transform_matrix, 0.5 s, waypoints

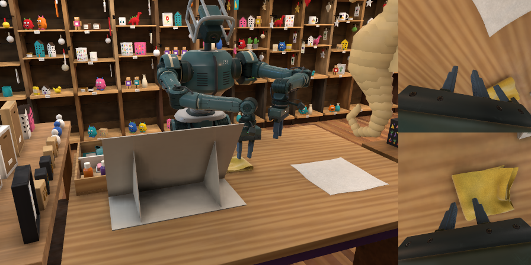R 548 -23 40, -1 -4 -100, -1 -100 4, 35. L 518 144 101, 0 -1 -100, 63 -78 0, 31. Base. Camera 1633 -565 560, -90 29 -33, 31 95 -1
right matrix: 1.000 -0.012 -0.014 0.548 -0.012 -0.999 -0.043 -0.023 -0.014 0.043 -0.999 0.040; gripper: 0.035
left matrix: 0.777 0.629 -0.002 0.518 0.629 -0.777 -0.006 0.144 -0.005 0.004 -1.000 0.101; gripper: 0.031
base: 0.000 0.000 0.000

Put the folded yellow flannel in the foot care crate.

right matrix: 1.000 -0.012 -0.006 0.548 -0.012 -0.999 -0.046 -0.024 -0.006 0.047 -0.999 0.015
